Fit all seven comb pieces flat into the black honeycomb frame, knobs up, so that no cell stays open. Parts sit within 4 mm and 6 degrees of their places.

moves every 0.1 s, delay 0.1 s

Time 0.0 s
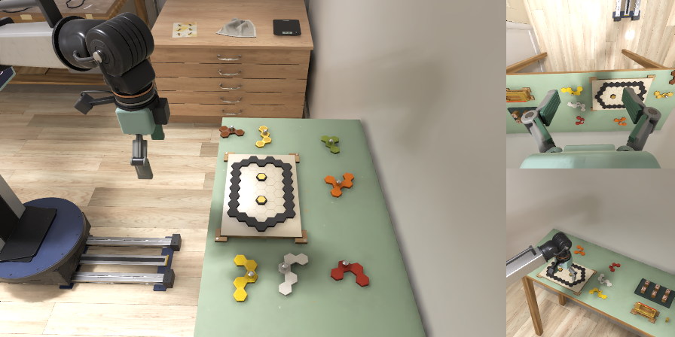C544 R454613378500600500502500600096e433562390

hold
B503500499
B512500497
B523500494
B535500491
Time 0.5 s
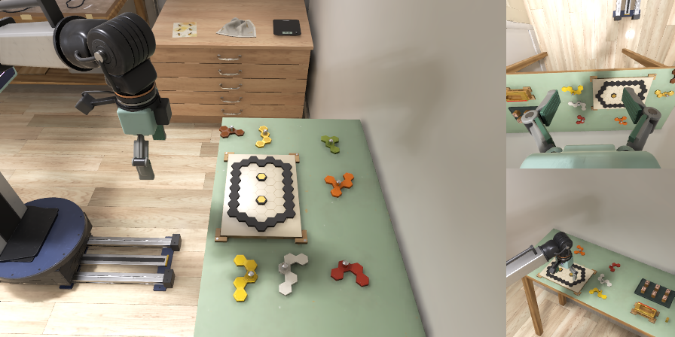C544 R456613377500600500503500600096e435562389

B545500488
B554501486
B561502484
B565502482
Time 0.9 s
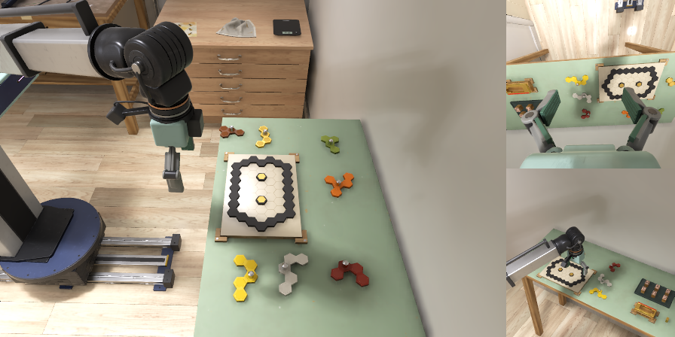C544 R473613369500600500506500600096e449562383

B567503482
B567504482
B565505483
B560505484
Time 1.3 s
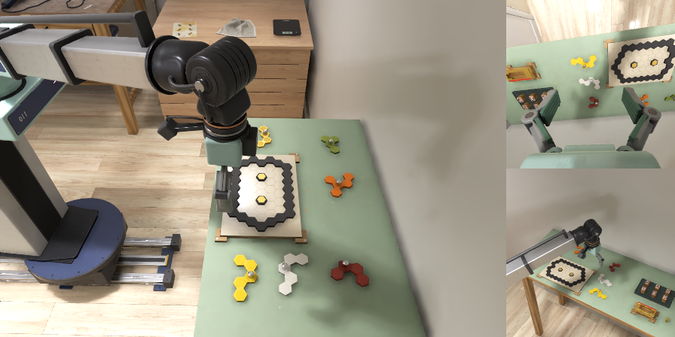C544 R495613358500600500512500599096e472562373

B554505485
B546505488
B536505490
B525503493
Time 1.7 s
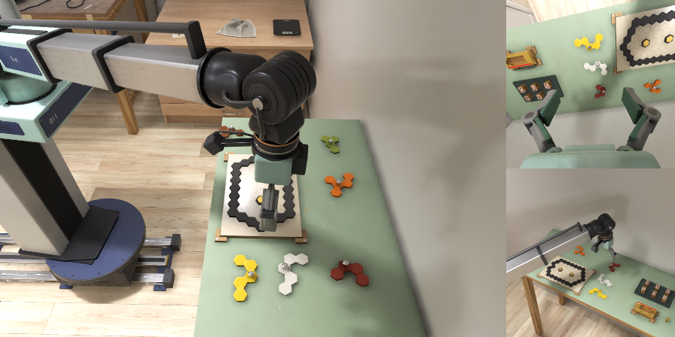C544 R512613350500600500516500599096e491562365

B513501496
hold
hold
hold
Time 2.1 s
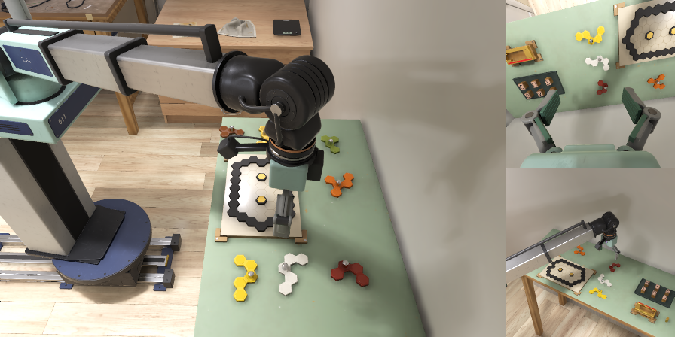C544 R515613348500600500517500599096e496562362

hold
hold
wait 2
R501500501500501500460
R502502503500502500460
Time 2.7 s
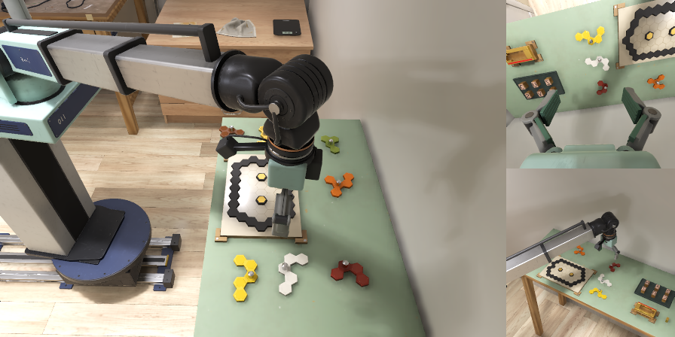C544 R515613348500600500517500599096e496562362

R504512506500505500460
R505526508500507500500
R506548510500508500460
R507568511500509500473
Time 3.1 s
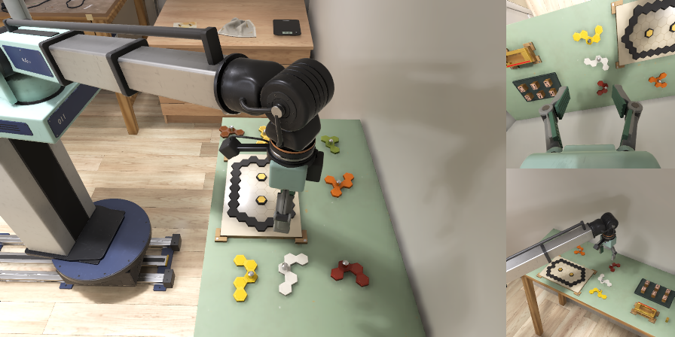C544 R516616349500600500521500598058e497565364

R508583512500510500500
R508588512500510500500
R507589511500509500500
R506586510500509500500
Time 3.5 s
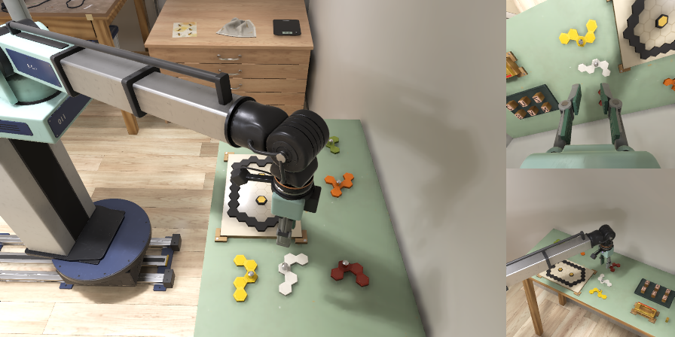C544 R519641353500600500532500595032e499587367

R505572508500507500500
R504553507500505499500
R502530504500503499500
R501514502
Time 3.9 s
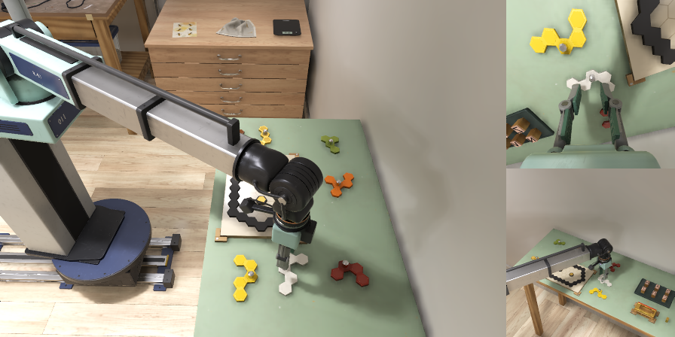C544 R520666356499600500540500592032e500609370

hold
hold
hold
R500506500
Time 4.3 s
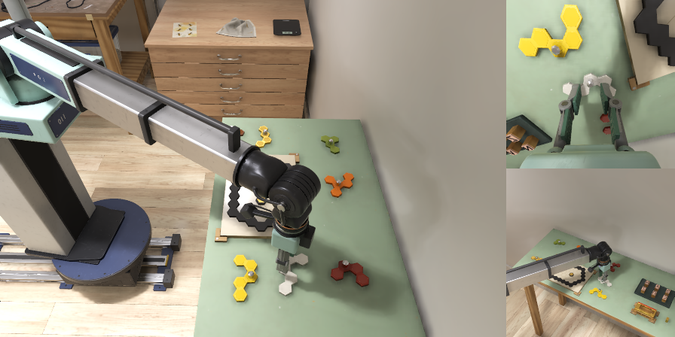C544 R521669356500600500541500591032e500612370

R500513500
R500517501
R500516500
R500512500
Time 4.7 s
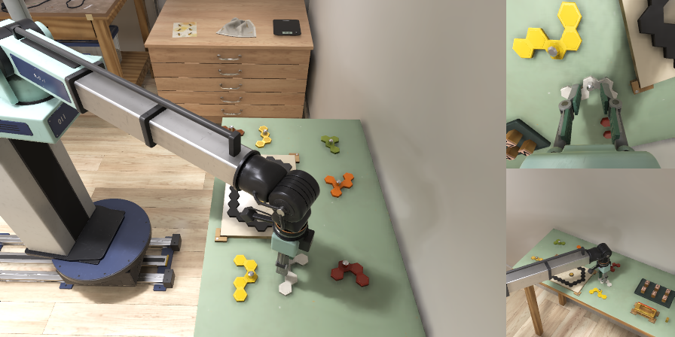C544 R521673356500600500541500591032e500615370

R500509500
hold
hold
hold
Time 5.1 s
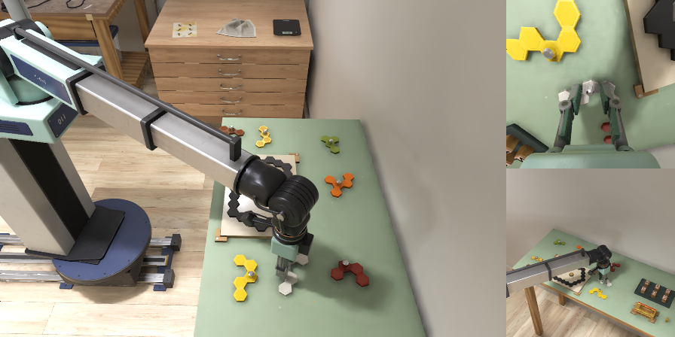C544 R521676356500600500541500591032e500618370

R500500500500500500468
hold
hold
hold
hold
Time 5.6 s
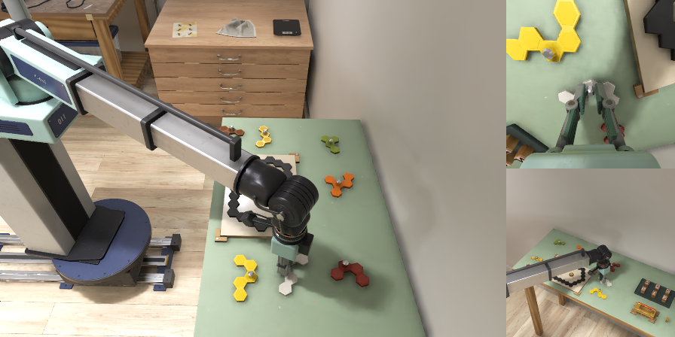C544 R521676356500600500541500591013e500618371

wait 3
R500490500
R500480502500501500500
R499470509500506500500
R498468519500514500500
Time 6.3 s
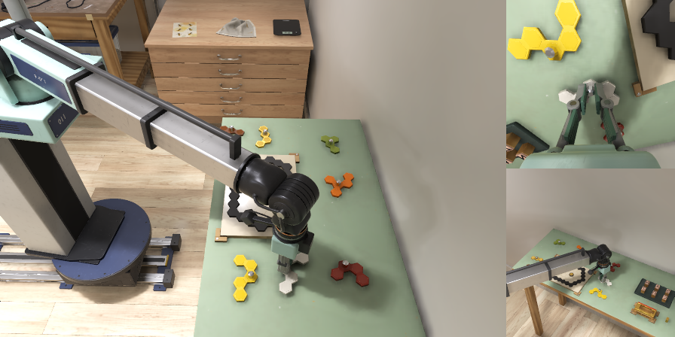C544 R521674356500600500541500591013e500616371

R496471538500529500500
R494478555500542501500
R492487569500552501500
R492494575500557500500
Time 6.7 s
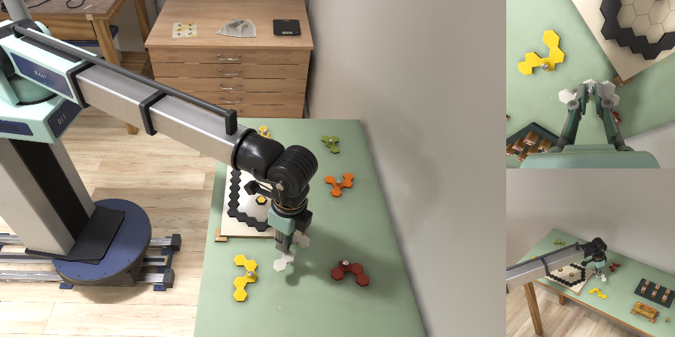C544 R520664366500600500564500577013e499607380

R491498577500560500500
R491500578500561500500
R492502577500559500500
R493505572500556500500
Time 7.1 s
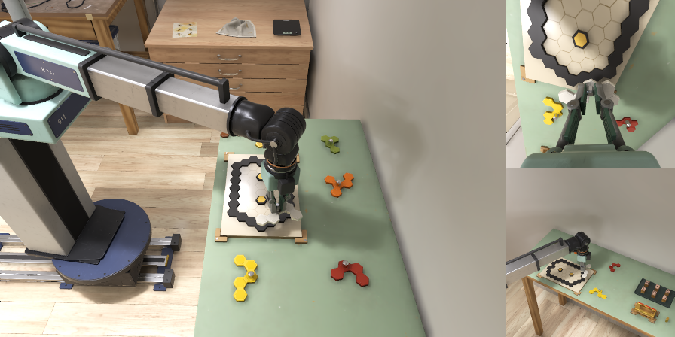C544 R517663391500600499598500522013e495606403

R494508558501546500500
R496510542501533499500
R497508523501519499500
R499504511500509500500
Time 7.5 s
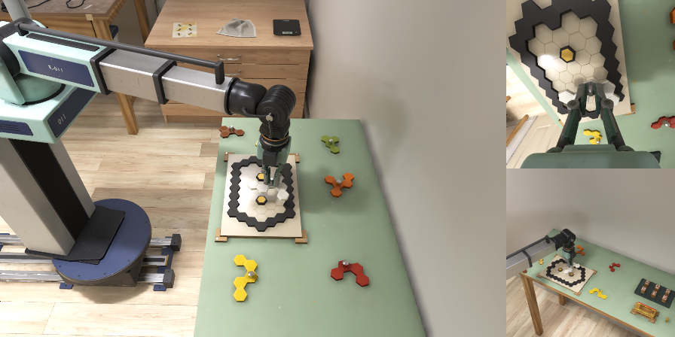C544 R515665412500600500595500468013e492608422

hold
hold
hold
hold
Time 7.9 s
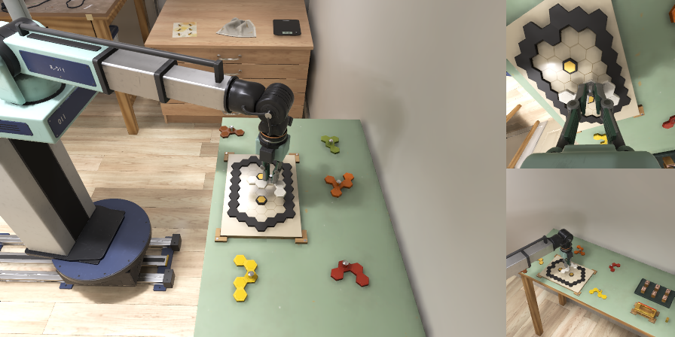C544 R514666415500600500592500460013e491609424

R500508499
R500515499
R501518499
R501516500
R500512500
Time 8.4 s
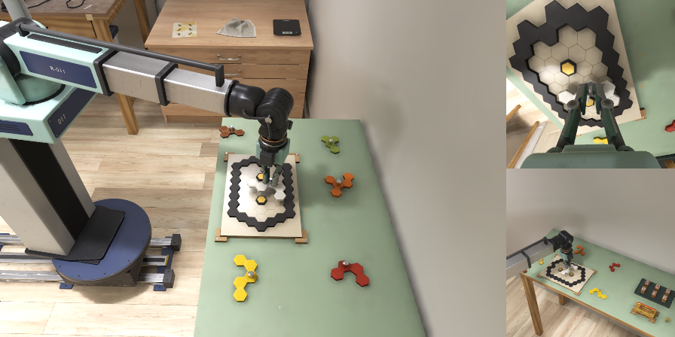C544 R514670415500600500592500460013e491612424

R500509500
R500506500
hold
hold
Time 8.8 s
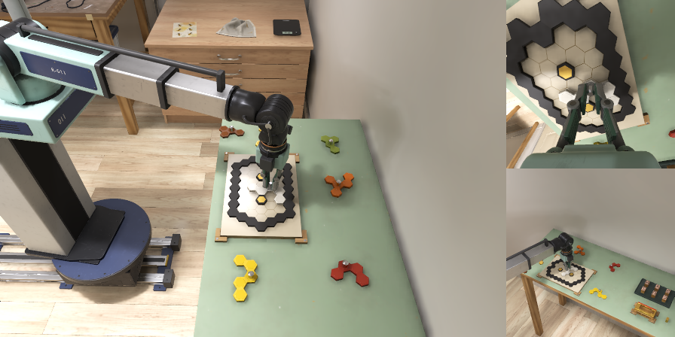C544 R514673415500600500592500460013e491615424

hold
R500500500500500500519
hold
hold
hold
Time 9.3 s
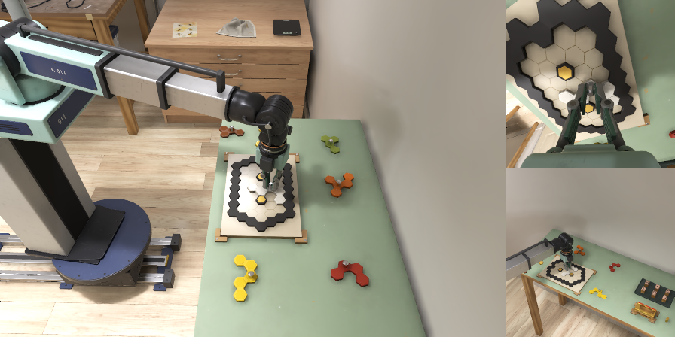C544 R515673415500600500592500460019e491615424

hold
hold
R500495500
R500486500
R503479503500497500500
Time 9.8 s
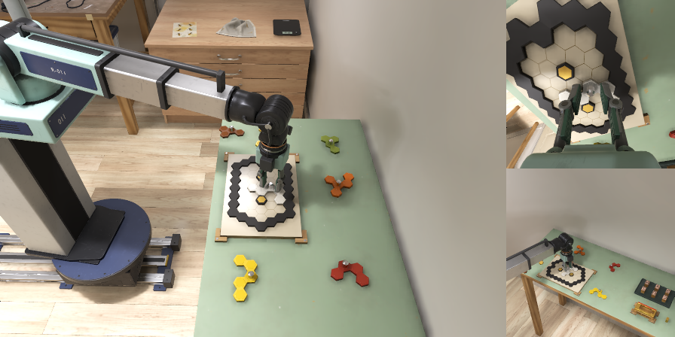C544 R515673415500600500592500460032e491615424

R508478509500490500500
R519481519500478500500
R532485531500463500500
R543490541500450500500
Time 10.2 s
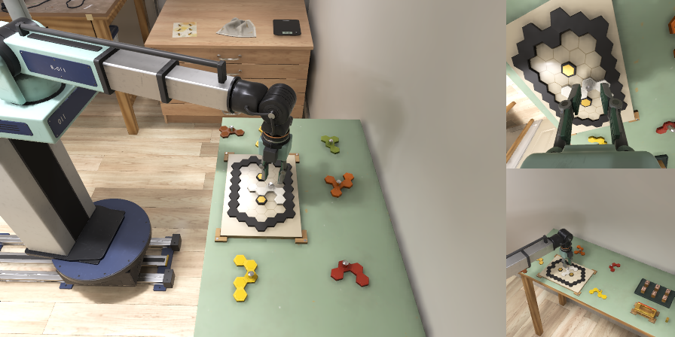C544 R517666417500600500595500469032e494609426

R550494549500442500500
R553498552501439500500
R554499553501437500500
R554500553501437500500
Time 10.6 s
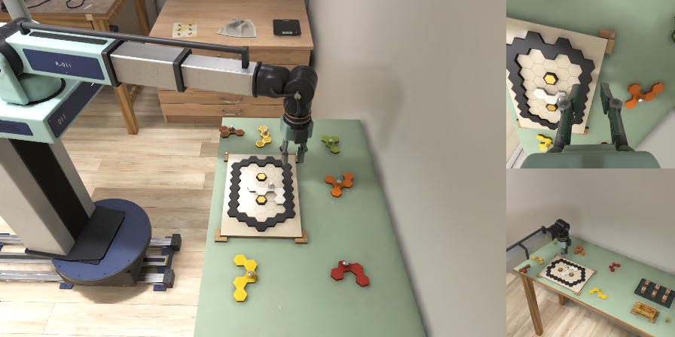C544 R532664432500600500596500529032e508607438

R553500553500437500500
R553502552500438500500
R551506551500439500500
R545511544500446500500
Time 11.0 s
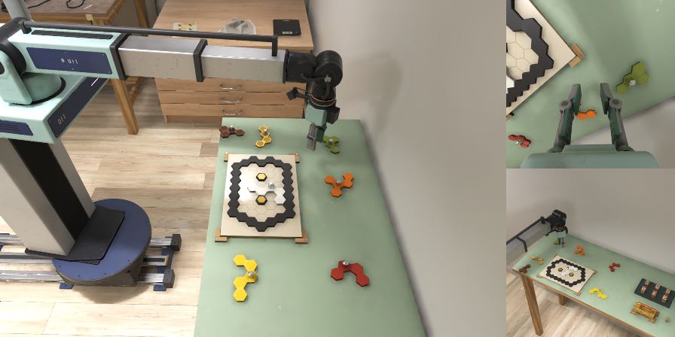C544 R549664449500600500553501585032e525607453

R534517534501459499500
R522517522501473499500
hold
hold
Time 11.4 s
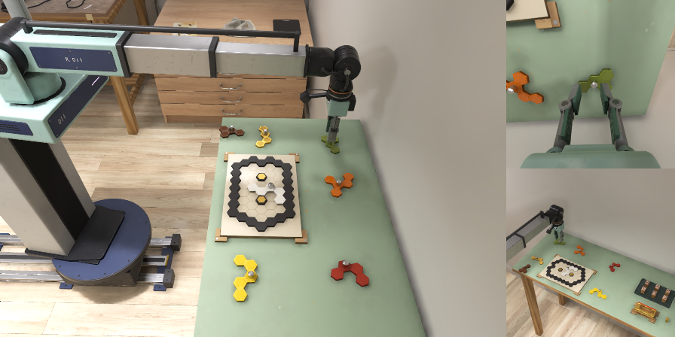C544 R562668462500600500504500600032e537611464

R501501501
hold
hold
R500506500
R500513500
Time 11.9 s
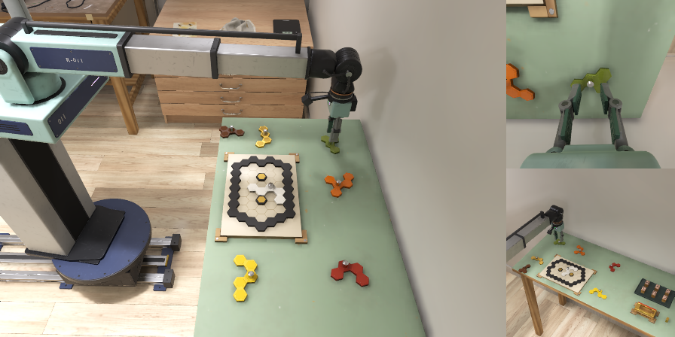C544 R563670463500600500499500600032e538612465

R500517500
R500517500
R500512500
R499509500
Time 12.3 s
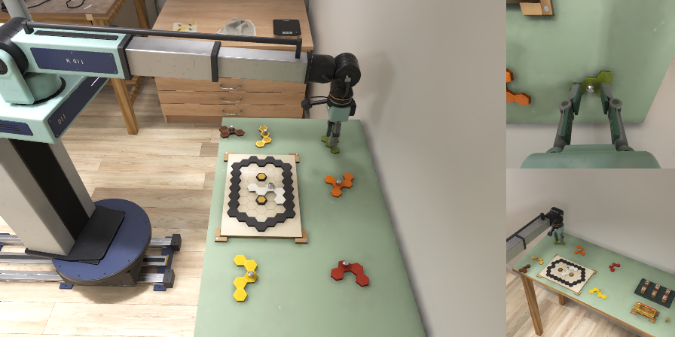C544 R563674463500600500499500600032e538616465

hold
hold
hold
R500500500500500500468
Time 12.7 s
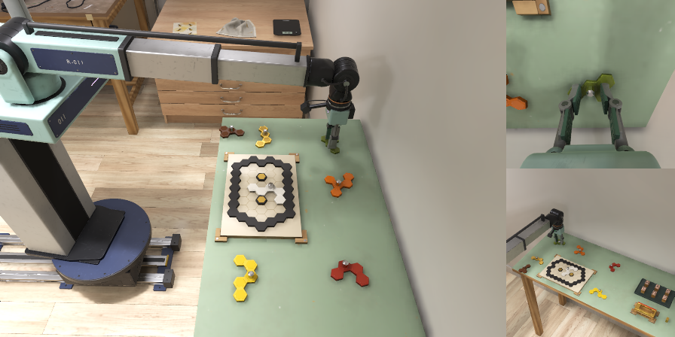C544 R563676463500600500499500600032e538618465

hold
hold
hold
hold
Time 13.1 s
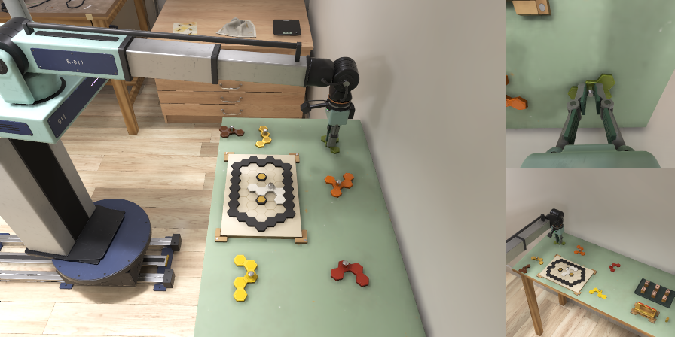C544 R563676463500600500499500600013e538618465

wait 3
R500490500
R499480499
R494470495500501500500
R485468487500502500500
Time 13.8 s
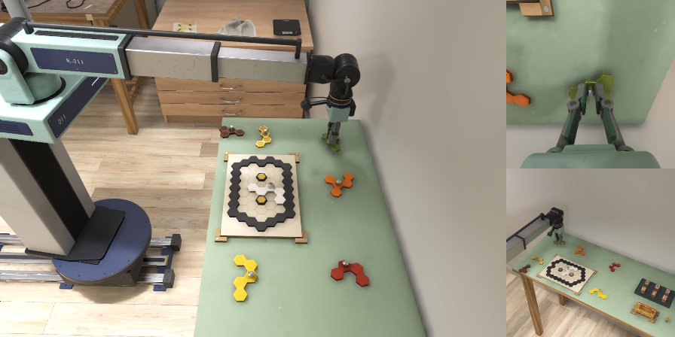C544 R563672463500600500499500600013e538616465

R470472474500505500500
R456478462500508500500
R445488453500510500500
R440494449500511500500
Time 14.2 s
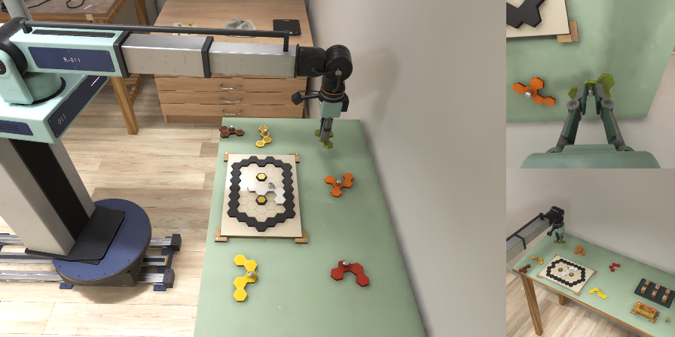C544 R553664454500600500505500600013e530608459

R438498447500511501500
R437499446499512501500
R437500446499512501500
R437500446499512500500
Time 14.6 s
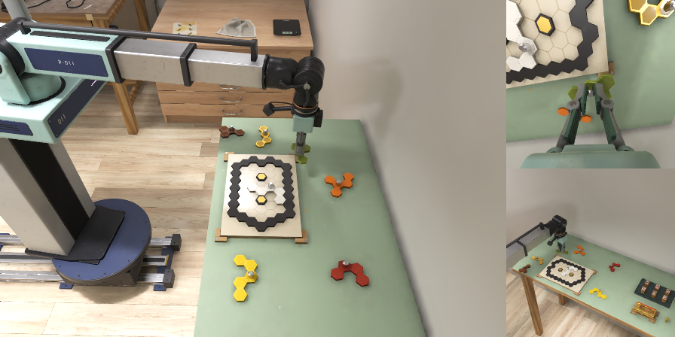C544 R533663436500600500518500598013e511606444

R437500446500511500500
R438500447500511500500
R439502448500511501500
R443505451500510501500
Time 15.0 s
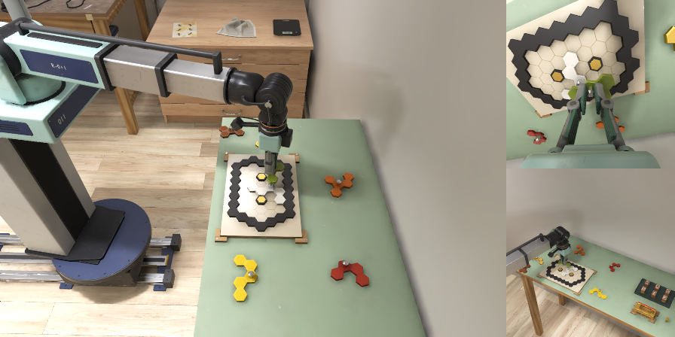C544 R512663419501600500531499595013e491606429

R454508460500508501500
R467510471499506500500
R481508484
R491504493499502500500
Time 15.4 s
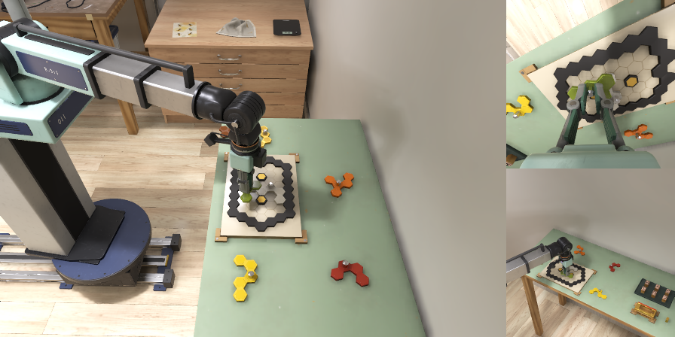C544 R497665406500600500539500592013e476608417

hold
R500500500
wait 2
R500508500
R500515500
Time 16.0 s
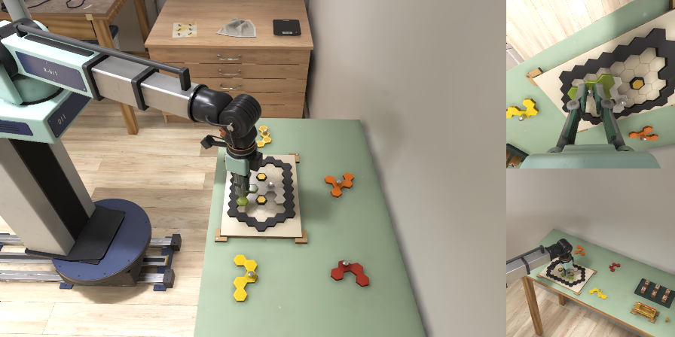C544 R496666405500600500540500591013e474609416

R500518500
R500516500
R500512500
R500509500
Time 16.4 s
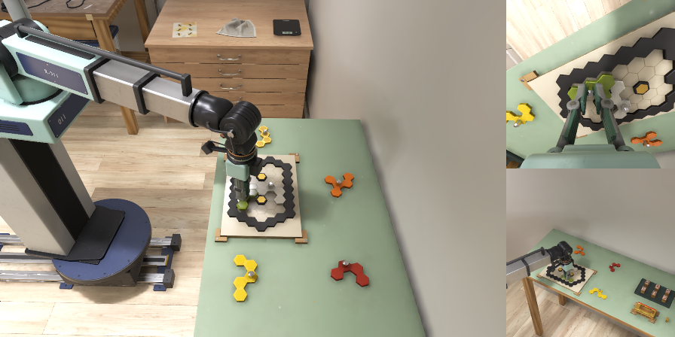C544 R496671405500600500540500591013e474613416

R500506500
hold
hold
R500501500500500500519
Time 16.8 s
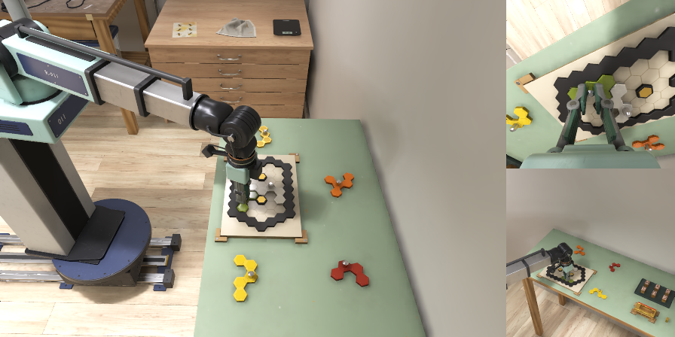C544 R496673405500600500540500591013e474615416

hold
hold
hold
R500498500
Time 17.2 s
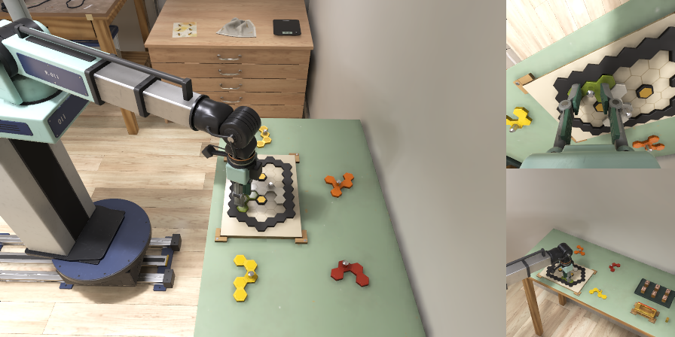C544 R496674405500600500540500591032e474616416

R500490500
R500481499
R501477493500502500500
R502479483500504500500
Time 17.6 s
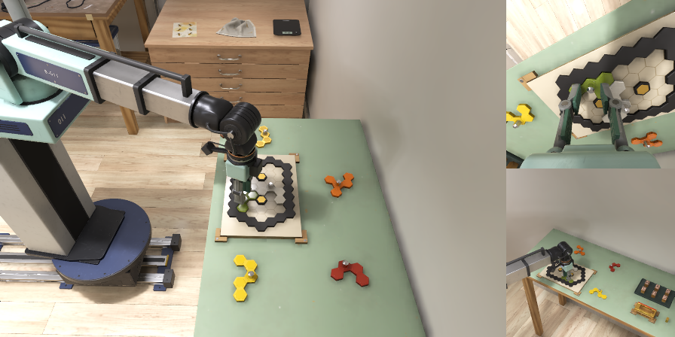C544 R496670405500600500540500591032e474613416

R504483465500509500500
R505487449500513500500
R506492437500516500500
R507496431500517500500
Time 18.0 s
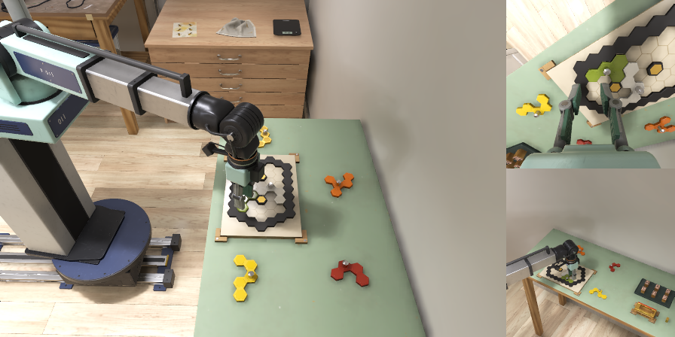C544 R497664393500600500550500587032e475608408

R507499429500518500500
R507500428500518500500
R506504429500518500500
R506508433500517500500
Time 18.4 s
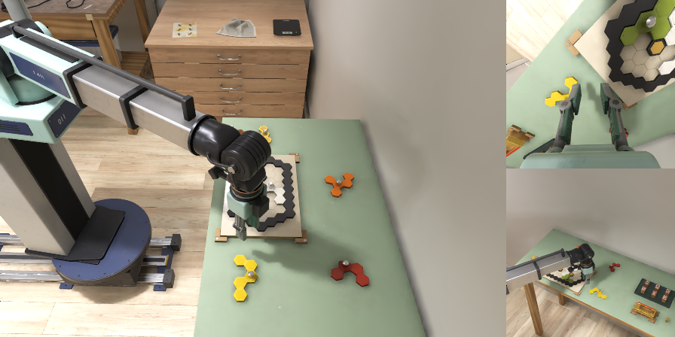C544 R500664370500600500566500575032e479607387

R505514446499514500500
R504517462499510500500
R502514479
hold
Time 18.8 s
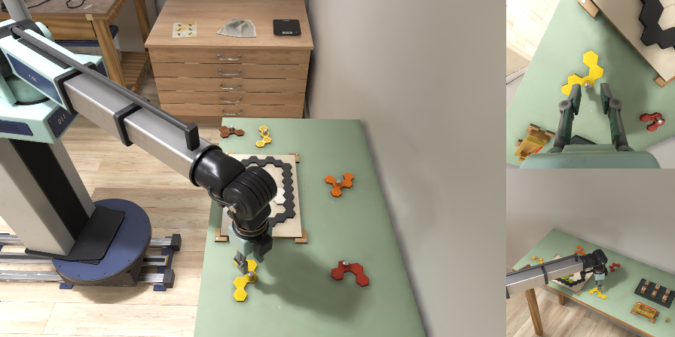C544 R501668352500600500577500564032e482610369

R500503497
hold
hold
R500507500
R500513500
